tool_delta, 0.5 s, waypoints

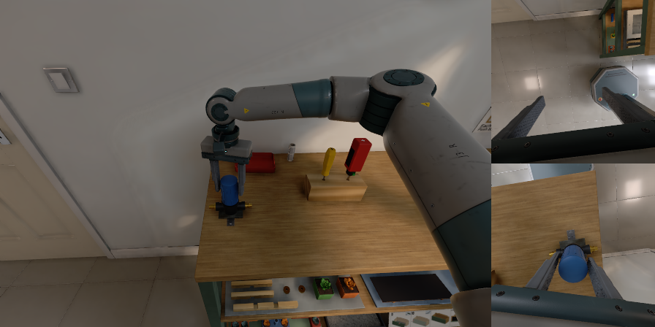R -49 419 451, 0 100 0, -97 0 24, 63. L -503 235 149, 0 100 0, 99 0 10, 128. Base. Head -6 36. Camera 522, 0 58 81, 100 0 0

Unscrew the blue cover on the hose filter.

R500500500500500609500 L500500500500500500500 B500500500 E501500
